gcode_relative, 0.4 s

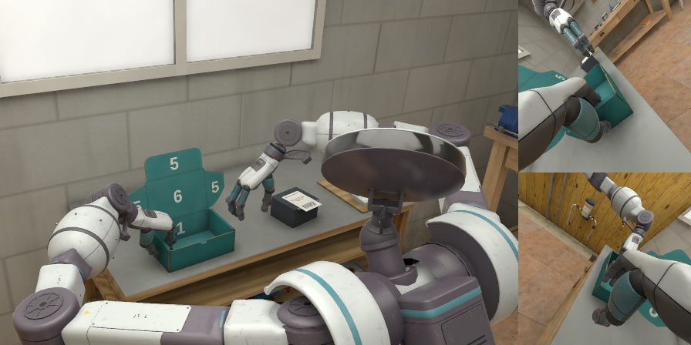R 738 -98 959, 5 1 -100, 1 100 1, 66, tips 22 15 153, 30 101 155, 6 101 155. L 807 171 860, 17 -13 -98, 2 99 -12, 3, tips 22 -48 151, 29 -71 153, 6 -71 152. Base. Camera -423 693 1784, 73 -51 -45, -55 -83 5

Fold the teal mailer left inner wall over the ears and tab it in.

T1 G91 G1 X1.4 Y-82.0 Z1.4
T2 G91 G1 X-0.2 Y-0.4 Z2.3 A0.0 B0.0 C0.0 S4.5
T2 M100 (thumb) -2.9 27.1 12.0
T2 M100 (index) -0.3 -16.8 6.2
T2 M100 (middle) -0.5 -11.4 5.2
